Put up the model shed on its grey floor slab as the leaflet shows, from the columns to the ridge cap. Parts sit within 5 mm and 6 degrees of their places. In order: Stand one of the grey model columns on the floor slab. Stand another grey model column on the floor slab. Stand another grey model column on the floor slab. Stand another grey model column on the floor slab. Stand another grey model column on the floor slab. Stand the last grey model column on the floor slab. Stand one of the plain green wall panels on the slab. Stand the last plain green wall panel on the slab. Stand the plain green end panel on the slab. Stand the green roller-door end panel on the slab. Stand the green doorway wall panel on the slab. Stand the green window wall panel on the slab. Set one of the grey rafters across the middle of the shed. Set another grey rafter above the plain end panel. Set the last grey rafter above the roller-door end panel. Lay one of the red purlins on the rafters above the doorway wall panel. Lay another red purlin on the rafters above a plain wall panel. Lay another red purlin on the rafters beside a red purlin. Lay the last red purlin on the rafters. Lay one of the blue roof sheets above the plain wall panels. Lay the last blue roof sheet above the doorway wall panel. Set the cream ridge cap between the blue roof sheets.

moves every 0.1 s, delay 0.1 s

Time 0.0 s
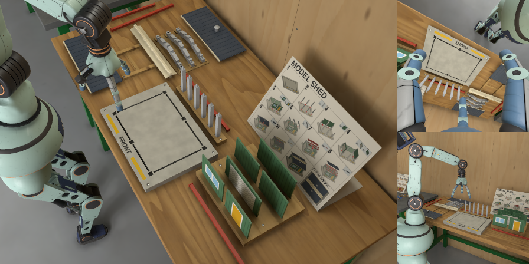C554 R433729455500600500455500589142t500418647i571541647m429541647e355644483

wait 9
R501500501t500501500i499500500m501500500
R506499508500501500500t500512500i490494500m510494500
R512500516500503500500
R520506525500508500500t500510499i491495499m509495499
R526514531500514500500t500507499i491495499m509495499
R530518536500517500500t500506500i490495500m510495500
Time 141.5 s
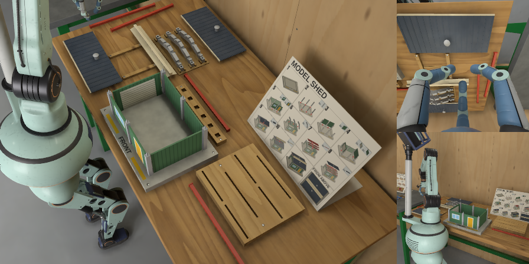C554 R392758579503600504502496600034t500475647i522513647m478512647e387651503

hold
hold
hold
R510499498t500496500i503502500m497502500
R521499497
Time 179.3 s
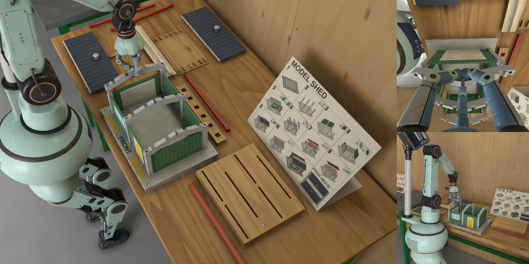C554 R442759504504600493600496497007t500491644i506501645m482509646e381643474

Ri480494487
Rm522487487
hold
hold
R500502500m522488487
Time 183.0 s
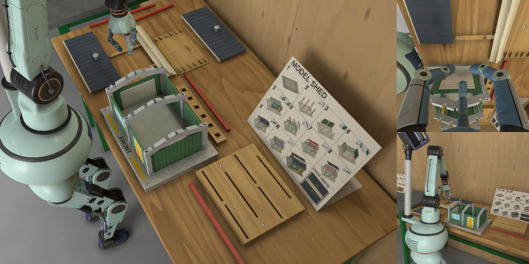C554 R432762535504600493600496497033t500475646i521512646m479512646e391646484

R484516551t500499501i502501501m498501501
R484516551502501500500
R484517551t500499500
R484517552
R485516551
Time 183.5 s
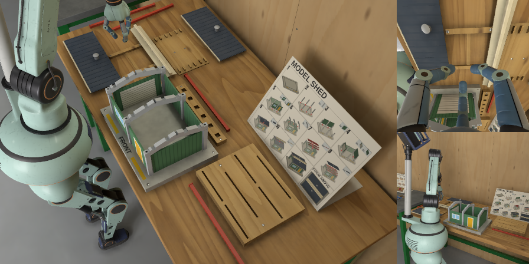C554 R423771562504600493600496497035t500475647i522513647m478513646e397653504

R484516551
R484517551502500501500
R484517552
R485516551
R484516552501501500500
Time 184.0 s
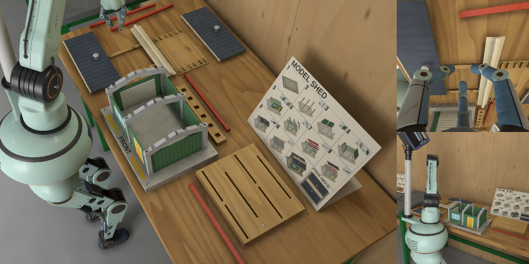C554 R415779589503600494600497496035t500474647i522513647m478513646e398665525

R484516551
R484517551
R485517550
R486517547502500501500
R489517539
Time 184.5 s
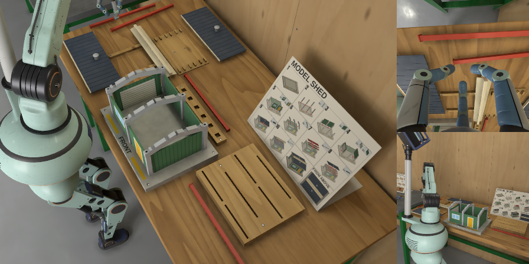C554 R406787617503600494600497496035t500474647i522513647m478513646e394684545

R491517530
R495515517
R499511507
R501506501
R501502500
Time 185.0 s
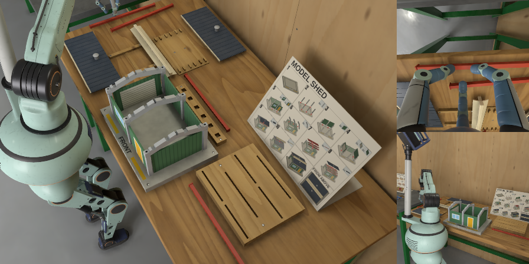C554 R402795630502600495600498496035t500474647i522513647m478513646e392699554

hold
hold
hold
R500504501
R500509503500499500500
R500514503
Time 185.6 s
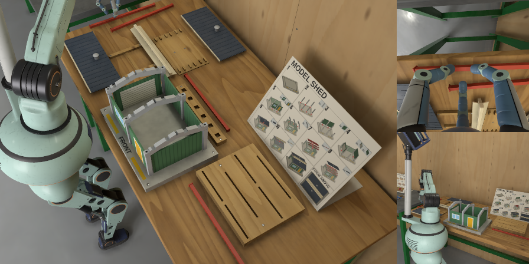C554 R402797631502600496600498496035t500474647i522513647m478513646e392700554

R500516501
R500514500
R500509500
hold
R500501500
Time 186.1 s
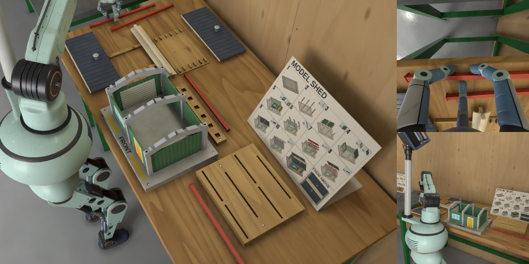C554 R402803631502600496600498496035t500474647i522513647m478513646e392704556

Rt500505500i496498500m504498500
hold
Rt500505500i496497500m504498500
Rt500505500i496497500m504497500
Rt500505500i496497500m504497500
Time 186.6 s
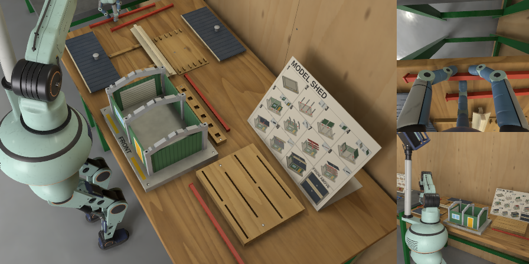C554 R402803631502600496600498496026t500480647i518510647m482511646e392704556

Rt500505500i495498500m504497500
Rt500505500i495498500m504498500
Rt500505500i495497500m501500500
Rt500500499i494497499m500500499
Rt500499499i494497499m500500499
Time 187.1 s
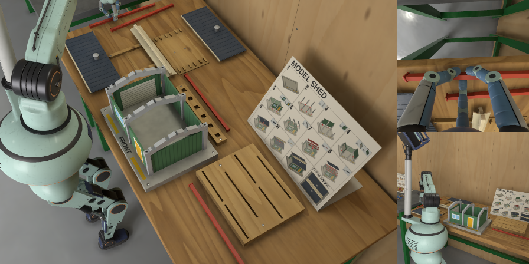C554 R402803631502600496600498496015t500486647i513507648m484509647e392704556

Ri494497499
Ri494497499
Ri494497499
Rt500504499i493497496m507497497
Rt500512494i483492488m518490490
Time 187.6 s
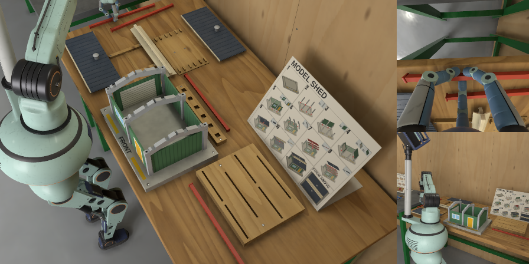C554 R402803631502600496600498496013t500485646i508503648m482509647e392704556

Rt500519489i474487479m528485482
Rt500518489i473488478m529485480
Ri474489480m529485480
R500499500
R500493500
R500484500
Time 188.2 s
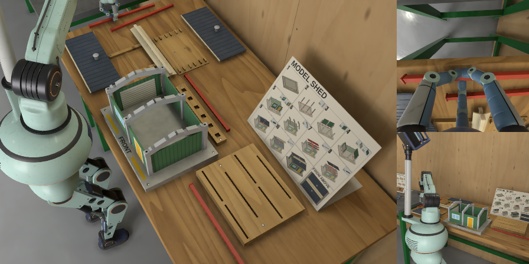C554 R402803631502600496600498496006t500491644i506500645m484507646e392704556

R500473500
R500463500500499500500
R500453500500497500500
R500447500500494500500
R500446500500492500500i474491480m529485479
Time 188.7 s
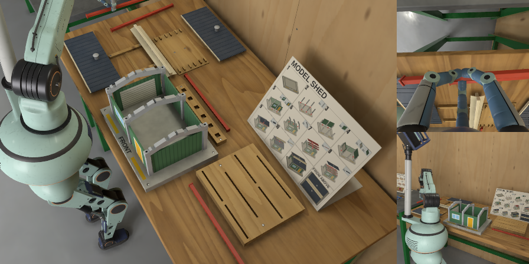C554 R402787631502600496600498498006t500491644i506500645m484507646e391696553

R501448499500491500500
R504453495500490499500
R509460489500491499500
R516471481499492500500
R522479475499491500500
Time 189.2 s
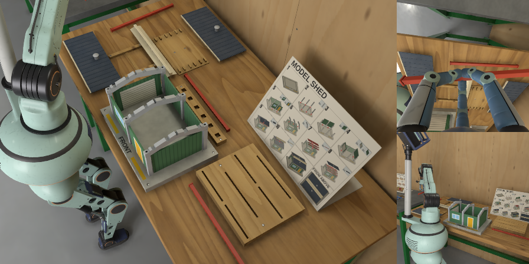C554 R404761629504600498599497515006t500491644i506500645m485508646e391684546

R528488468500490500500
R532494462500490500500
R535498460500490500500
R535499459500489500500t500515491i473492481m530485479
R536499458500489500500
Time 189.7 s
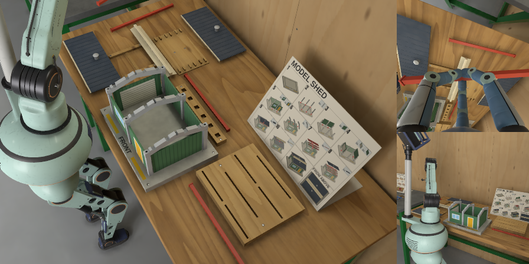C554 R419755612504600499594497533006t500491644i506500645m485508646e397670531

R536499458500489499500
R536500458499489499500
R536500458499488499500
R536499458499488499500
R535499459500489499500
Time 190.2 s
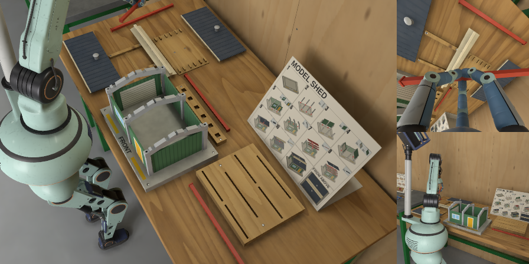C554 R439755589505600500585496552006t500491644i506500645m485508646e403660516

R535500458500489500500
R534500457499489500500
R532499455499489499500i473493480m530484478
R527499454500489499500
R522499451500489499500
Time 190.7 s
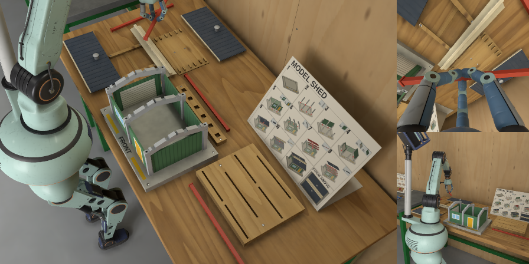C554 R458755566505600501572496569006t500491644i506500645m485508646e406655503

R518499449499489499500
R511499448499489499500
R505500447499489499500
R500500446499489498500
R495499446499489499500
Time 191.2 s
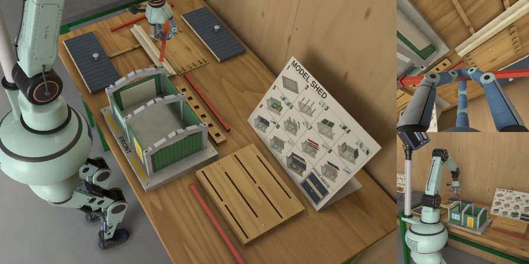C554 R466755538506600503556494583005t500491644i506500645m485508646e403650490

R491499446499489499500i472494481
R489499447499489499500
R488500447499489499500
R488500447499489499500
R488500447499489500500
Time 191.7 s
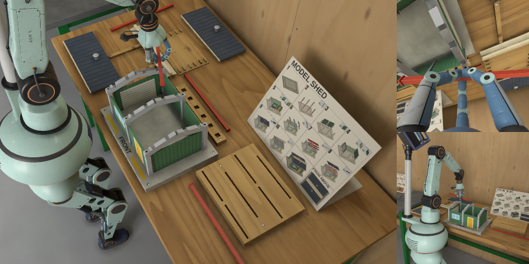C554 R462754509508600505538493592005t500491644i506501645m484508646e390645478

R487499446498488500500
R487499446498488499500
R488499447499489499500
R488500447499490499500t500514492i472494480m530484477
R489500447498490499500
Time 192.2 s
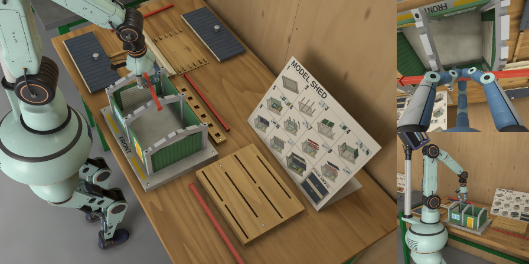C554 R455754480509599506517492598005t500491644i506501645m484508646e378643475

R489501448498492500500
R489501451498495500500
R491504460
R493507468499499501500
R496510481
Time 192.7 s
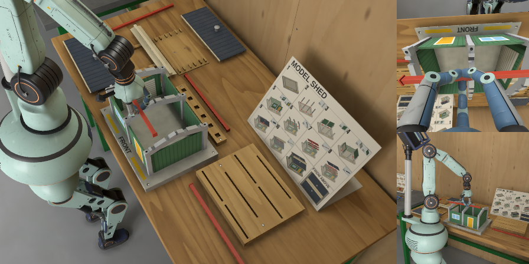C554 R449755455510599506504493600005t500491644i505501645m484508646e378644478

R499510492
R500506499499500500500
hold
hold
hold
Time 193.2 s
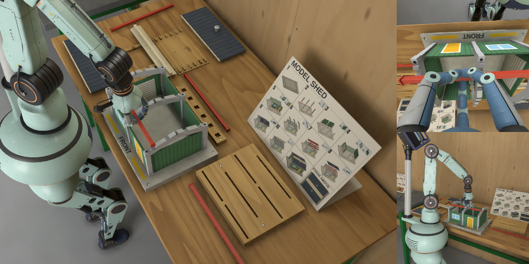C554 R448759450509599506504494600005t500491644i505501645m484508646e382644477

Rt500513493i472495481m531484477
hold
hold
R497501501501499501500
R495502502502499501500
